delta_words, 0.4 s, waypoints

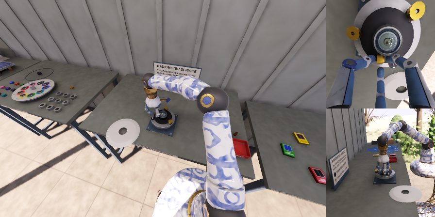R -53 585 488, 6 100 -1, -55 3 -83, 30, tips 0 -23 147, 20 11 147, -20 12 146. Base. Head 17 48. Camera 673, 0 74 67, 100 0 0

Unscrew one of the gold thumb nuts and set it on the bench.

R close 15t500508500i492496500m506496500 B500500500 E499500
